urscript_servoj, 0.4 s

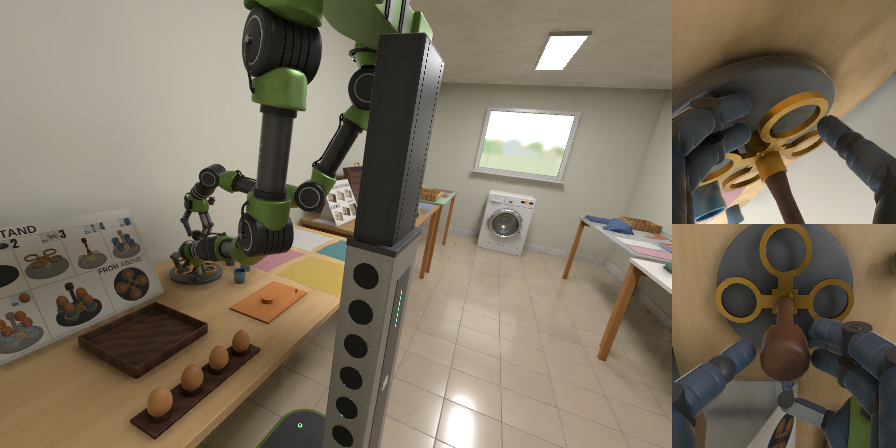R joints -23 17 84 -10 -61 -165, 600 -16 984, 0 0 -100, -99 -17 0, 38, tips 0 -28 145, 12 27 146, -12 26 147. L joints -25 -2 73 -89 -29 -54, 572 51 871, 59 -25 -77, 78 42 46, 45, tips 0 32 146, 12 -31 147, -12 -30 147. Torso joints 789. Base. Camera -336 763 1381, 42 -87 -26, -88 -46 11
servoj([-0.4035, 0.2935, 1.4580, -0.1675, -1.0690, -2.8796]) # right
rq_move(178) # right
set_thumb([0.000, -0.028, 0.145]) # right
set_index([0.012, 0.027, 0.146]) # right
set_middle([-0.012, 0.026, 0.147]) # right
servoj([-0.4427, -0.0356, 1.2801, -1.5561, -0.5008, -0.9406]) # left
rq_move(163) # left
set_thumb([0.000, 0.032, 0.146]) # left
set_index([0.012, -0.031, 0.147]) # left
set_middle([-0.012, -0.030, 0.147]) # left
set_torso([0.789])
set_base([0.000, 0.000, 0.0000])

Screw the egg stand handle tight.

servoj([-0.4032, 0.2963, 1.4543, -0.1676, -1.0695, -2.8788]) # right
rq_move(202) # right
set_thumb([0.000, -0.022, 0.145]) # right
set_index([0.012, 0.021, 0.146]) # right
set_middle([-0.012, 0.018, 0.147]) # right
servoj([-0.4444, -0.0308, 1.2521, -1.6001, -0.5047, -0.8956]) # left
rq_move(141) # left
set_index([0.012, -0.051, 0.149]) # left
